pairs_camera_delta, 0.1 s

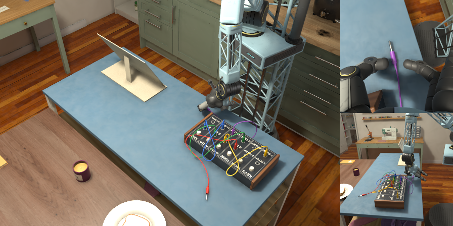R 207 -34 1880, -22 30 93, 90 -31 31, 31, tips 0 -29 158, 30 121 160, 0 25 160, -30 125 157. Base. Camera 1325, 0 -71 -70

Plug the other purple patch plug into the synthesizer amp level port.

position x=-1 y=+10 z=+12 rotation rx=-0.1 ry=-0.1 rz=+0.0 grip=-7 thumb thumb_x=+0 thumb_y=+3 thumb_z=+0 index index_x=+0 index_y=+3 index_z=-3 middle middle_x=+0 middle_y=-5 middle_z=+0 ring ring_x=+0 ring_y=+0 ring_z=+0 | base forward=+0 left=+0 turn_left=+0.0
